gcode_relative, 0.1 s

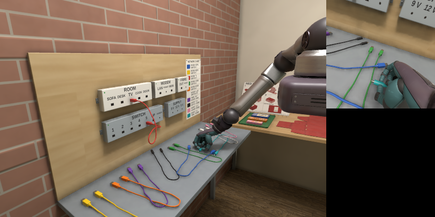R 501 -99 819, 4 37 -93, 100 -9 0, 1, tips 18 34 106, 19 56 108, 6 43 73, -10 40 65, -21 39 58. Base. Camera 79 723 1278, 61 -76 -24, -79 -62 -4

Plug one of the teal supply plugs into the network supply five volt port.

G91 G1 X0.0 Y0.0 Z0.0 A0.0 B0.0 C0.0 S0.5
M100 (middle) 0.0 0.1 -1.3
M100 (ring) 0.0 0.0 -1.2
M100 (little) -0.4 0.0 -1.2
